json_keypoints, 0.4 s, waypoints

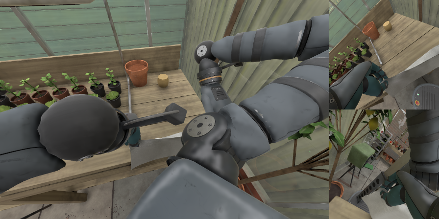R 48 -308 162, -14 14 -98, -69 69 20, 0, tips 15 45 121, 20 58 124, 4 58 123, -12 56 122, -27 58 109. L 229 -135 162, -12 12 -99, -70 69 17, 0, tips 17 -46 121, 21 -59 125, 4 -57 123, -12 -55 122, -28 -57 109. Camera 91 -68 467, 34 -55 -77, -85 -52 0
{"right": {"points": [65.0, -325.2, 279.9, 55.1, -315.3, 160.3, 41.2, -301.5, 164.2], "thumb": [15.2, 44.7, 121.2], "index": [20.4, 58.3, 124.5], "middle": [4.1, 58.4, 123.5], "ring": [-12.0, 55.5, 121.8], "little": [-27.4, 58.3, 109.4]}, "left": {"points": [243.0, -149.9, 280.1, 221.9, -128.4, 163.5, 235.9, -142.3, 160.1], "thumb": [16.6, -45.5, 120.9], "index": [21.2, -59.3, 124.6], "middle": [3.9, -56.6, 123.2], "ring": [-12.1, -55.2, 121.7], "little": [-27.9, -57.4, 109.3]}}

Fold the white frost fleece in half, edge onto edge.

{"right": {"points": [64.3, -324.0, 280.0, 53.7, -313.4, 160.5, 39.9, -299.5, 164.7], "thumb": [17.2, 54.1, 117.0], "index": [20.7, 50.8, 122.3], "middle": [4.2, 57.0, 122.8], "little": [-27.3, 58.5, 109.4]}, "left": {"points": [242.5, -148.6, 279.9, 221.1, -126.3, 163.5, 235.0, -140.3, 160.0], "thumb": [16.7, -54.5, 116.9], "index": [20.5, -51.0, 121.6], "middle": [4.1, -56.4, 122.7], "little": [-27.9, -57.3, 109.3]}}
